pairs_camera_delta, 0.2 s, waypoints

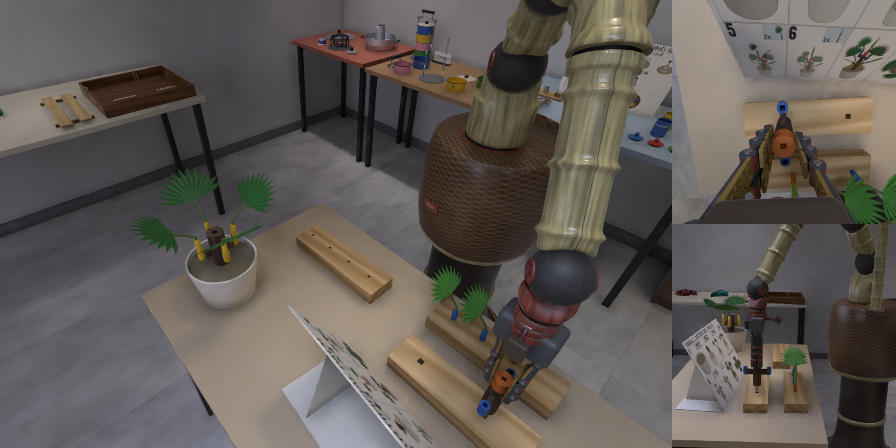R 301 283 684, 0 77 63, -67 -47 57, 30. Camera 827, 0 -77 -64

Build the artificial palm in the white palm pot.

position x=-12 y=-41 z=-23 rotation rx=+0.1 ry=+1.6 rz=+1.3 grip=-9
